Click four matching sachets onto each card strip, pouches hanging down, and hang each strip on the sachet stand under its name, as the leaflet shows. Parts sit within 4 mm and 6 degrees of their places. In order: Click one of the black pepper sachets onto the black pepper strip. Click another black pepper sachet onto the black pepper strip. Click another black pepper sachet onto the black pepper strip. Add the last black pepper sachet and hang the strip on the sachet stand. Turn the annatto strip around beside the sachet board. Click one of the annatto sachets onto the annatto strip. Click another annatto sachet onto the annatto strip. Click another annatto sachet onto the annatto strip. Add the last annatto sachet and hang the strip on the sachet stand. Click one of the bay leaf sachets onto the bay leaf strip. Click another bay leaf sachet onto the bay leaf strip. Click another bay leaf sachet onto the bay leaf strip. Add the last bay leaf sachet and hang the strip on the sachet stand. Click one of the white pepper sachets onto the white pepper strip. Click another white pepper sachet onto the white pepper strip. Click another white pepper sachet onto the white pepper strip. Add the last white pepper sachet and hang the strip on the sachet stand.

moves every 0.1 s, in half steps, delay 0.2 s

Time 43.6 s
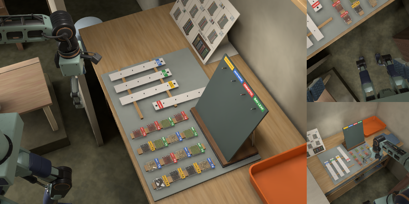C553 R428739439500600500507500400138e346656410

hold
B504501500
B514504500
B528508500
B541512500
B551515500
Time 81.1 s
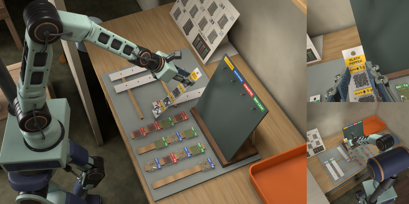C553 R524771475566570526537500407036e417662436

R553468471511502471500
R545486487508500479500
R524496496
hold
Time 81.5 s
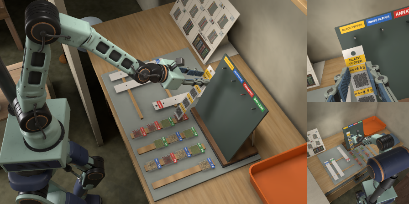C553 R535760467581550532537500407036e418662436

hold
hold
R500500500502500499500
R500500500
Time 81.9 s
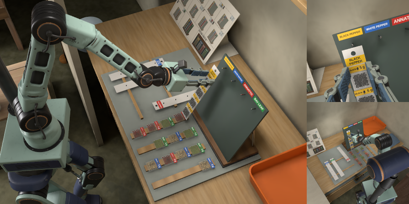C553 R538760466583546533537500407036e421663437

R508500503499500498500
R523496508498500496500
R528494510500500496500
R522498506501500493500
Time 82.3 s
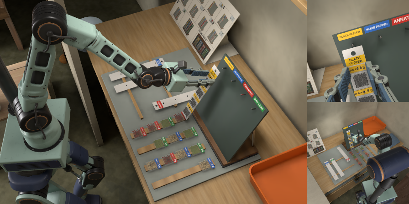C553 R539760466583545533537500407036e421664437

R518502505503500492500
R518508507503500492500
R521510508503500492500
R522512510504500494500
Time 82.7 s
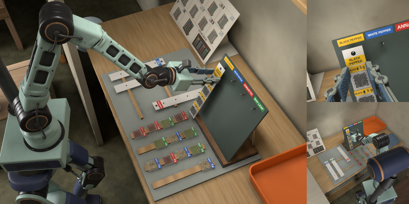C553 R544759468585541534537499407036e425666440

R518510507503502497500
R513508505501500497500
R508504503501500497500
hold
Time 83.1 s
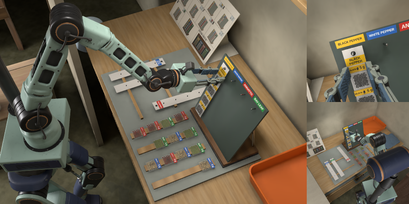C553 R548762470587536534537499407036e431669443

hold
R502500499
R499500498
hold
